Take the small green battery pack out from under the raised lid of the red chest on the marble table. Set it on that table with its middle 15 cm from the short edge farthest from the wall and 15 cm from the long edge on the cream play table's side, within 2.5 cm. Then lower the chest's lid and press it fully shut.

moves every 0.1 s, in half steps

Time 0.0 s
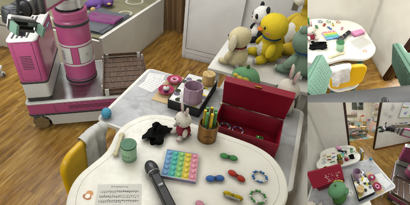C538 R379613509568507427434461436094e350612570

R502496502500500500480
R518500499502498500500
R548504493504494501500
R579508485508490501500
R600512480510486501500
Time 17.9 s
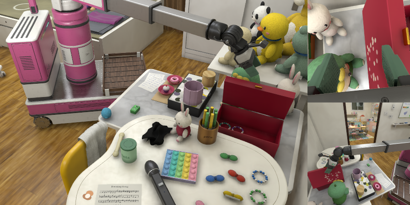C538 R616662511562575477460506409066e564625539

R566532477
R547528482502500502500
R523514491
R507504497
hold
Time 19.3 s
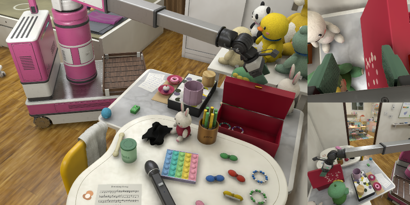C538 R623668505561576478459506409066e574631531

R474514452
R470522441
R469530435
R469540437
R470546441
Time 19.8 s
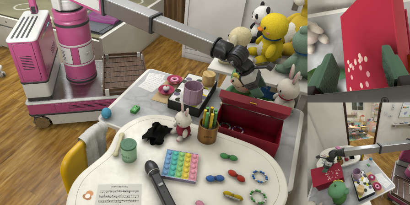C538 R616675490561576478460506409066e567637517

R473554448
R476562454
R479566461
R482564467
R489558478
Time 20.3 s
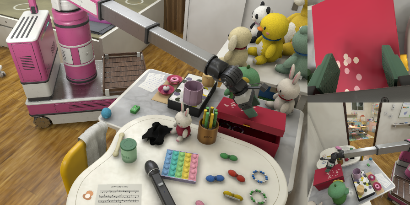C538 R609692478561576478460506409066e562653506

R492546487
R497536495
R498526498502500502500
R500512500
R500512500
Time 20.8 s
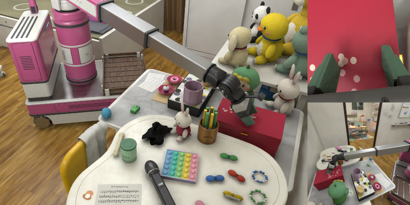C538 R608700476560577478459505409066e561660504

hold
hold
R497476504500500498500
R491440507499500496500
R481404518497500493500
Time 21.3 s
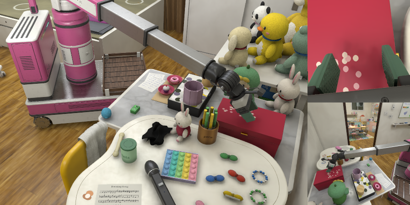C538 R607692476561575477460505409066e560655505

R470396530495500493500
R460400539495500493500
R456418540497500495500
R460438537497500495500
R470456530
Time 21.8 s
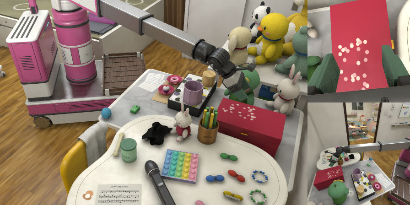C538 R597672486565571474460503408066e549637515

R483476518
hold
hold
hold
hold
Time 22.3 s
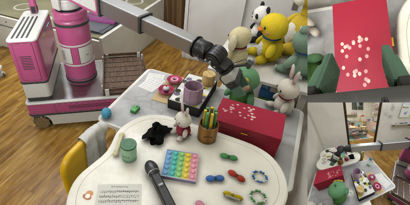C538 R596670487565571474460503408066e546635518

hold
hold
hold
hold
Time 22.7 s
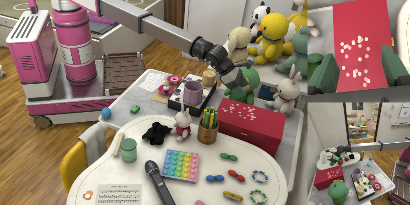C538 R596670487565571474460503408066e546635518

hold
hold
hold
hold
hold
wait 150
done
